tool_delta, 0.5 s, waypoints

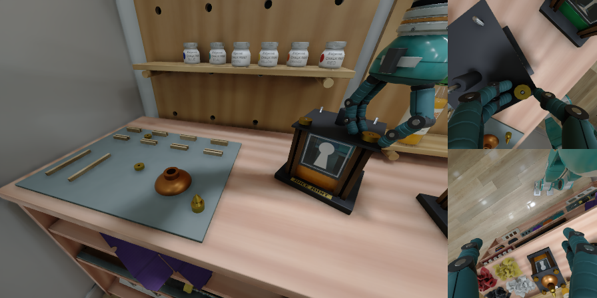R 345 -70 -206, 0 100 0, -71 0 71, 126, tips 0 -75 146, 12 74 147, -12 74 147. L 271 134 272, 0 100 1, 24 0 -97, 34, tips 0 26 145, 12 -25 146, -12 -25 146. Base. Head 45 32. Camera 317, 0 53 85, 100 0 0

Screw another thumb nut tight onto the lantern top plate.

L500500500499500379499t500500500i500500500m500500500 B500500500 E499500
